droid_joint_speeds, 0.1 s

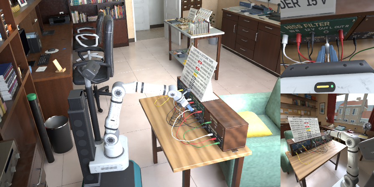R joints 5 9 92 14 42 -22, 667 -14 879, 63 11 -77, 17 -99 0, 12. Torso joints 124. Camera 257 -1567 1862, 3 88 -47, 100 -7 -7

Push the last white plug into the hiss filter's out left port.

[-0.06, 0.09, -0.14, -0.15, 0.00, 0.23, 1.00, 0.000]
